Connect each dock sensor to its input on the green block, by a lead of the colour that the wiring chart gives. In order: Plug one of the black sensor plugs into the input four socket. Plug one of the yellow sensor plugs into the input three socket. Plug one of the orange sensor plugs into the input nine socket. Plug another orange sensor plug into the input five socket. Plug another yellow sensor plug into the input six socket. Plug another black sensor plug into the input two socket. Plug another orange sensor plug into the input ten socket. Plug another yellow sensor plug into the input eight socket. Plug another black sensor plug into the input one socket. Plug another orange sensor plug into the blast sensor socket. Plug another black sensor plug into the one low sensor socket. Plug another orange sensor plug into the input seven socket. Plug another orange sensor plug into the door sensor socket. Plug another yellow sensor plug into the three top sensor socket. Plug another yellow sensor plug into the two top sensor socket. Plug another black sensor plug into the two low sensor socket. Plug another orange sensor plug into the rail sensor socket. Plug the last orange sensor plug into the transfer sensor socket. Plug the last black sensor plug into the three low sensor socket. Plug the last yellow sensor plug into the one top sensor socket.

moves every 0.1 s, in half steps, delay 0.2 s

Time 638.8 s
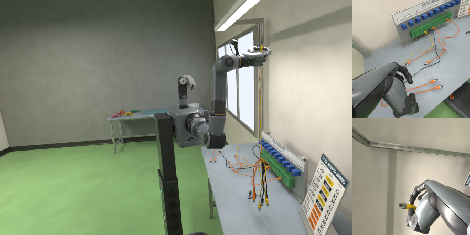C512 R605486524557458570581540458001t517533608i525555609m506545563r486543556e539586501 L567662745464590474407467515012t517474607i526434609m506456575r487459567e476618742

hold
hold
hold
hold
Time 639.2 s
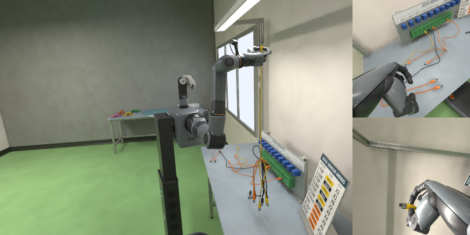C512 R605486524557458570581540458001t517533608i525555609m506545563r486543556e539586501 L567662745464590474407467515012t517474607i526434609m506456575r487459567e476618742

hold
hold
hold
hold
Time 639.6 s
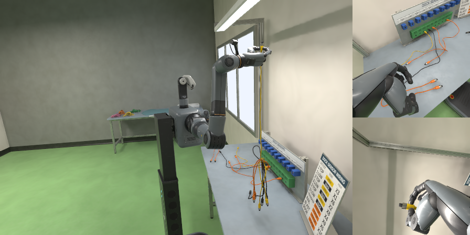C512 R605486524557458570581540458001t517533608i525555609m506545563r486543556e539586501 L567662745464590474407467515012t517474607i526434609m506456575r487459567e476618742

R492516484502500500500
R485536468505498503500
R484544461505496503500
R485542459506496501500
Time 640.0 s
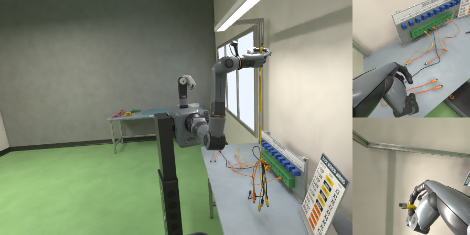C512 R604489522557457570581541458001t517533608i525555609m506545563r486543556e538588501 L567663746464590474407467515012t517474607i526434609m506456575r487459567e476618742

R482542461506496501500
R483542465506496501500
R483542465506496501500
R484542463508496500500
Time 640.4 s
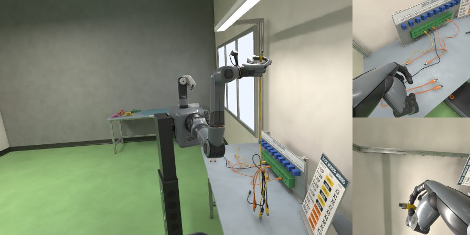C512 R601499513556455569582544463001t517533608i525555609m506545563r486543556e538597502 L567662745464590474407467515012t517474607i526434609m506456575r487459567e476618742

R482542461509496498500
R482544461509496498500t502513494i499487492e491544512
R484544461509498496500
R482542463509498496500
